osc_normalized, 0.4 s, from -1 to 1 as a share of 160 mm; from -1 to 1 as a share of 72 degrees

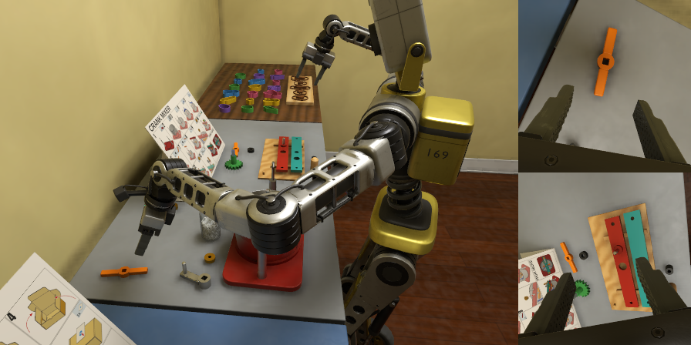R 406 -389 300, 37 1 -93, -88 -30 -36, 64. L 533 446 113, 39 18 -90, 51 -86 4, 64. Base. Camera -3 937 705, 36 -78 -52, -91 -42 0

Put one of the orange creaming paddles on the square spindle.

[0.000, 0.000, 0.000, 0.000, 0.000, 0.000, -0.16, 0.169, 0.082, -0.250, 0.038, -0.004, 0.000, -0.16, 0.000, 0.000, 0.000]
